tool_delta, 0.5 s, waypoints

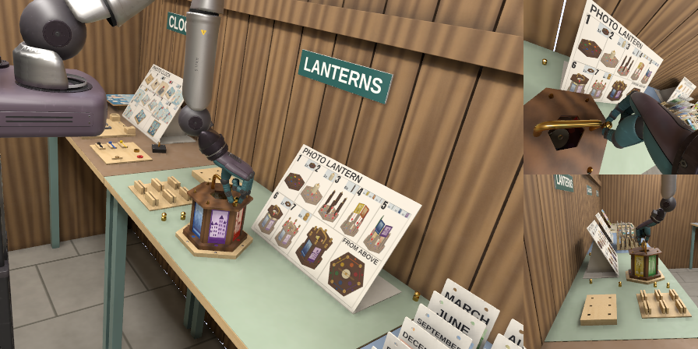R 10 484 1016, 6 100 0, 99 -6 9, 2, tips 15 34 124, 16 57 126, 7 44 66, -9 40 59, -20 38 56. Base. Camera 646, 6 37 93, 99 -16 0

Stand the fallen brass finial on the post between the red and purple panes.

R500500502500500500504t500497500i499503500m500500500r500500499l501500500 B500500500
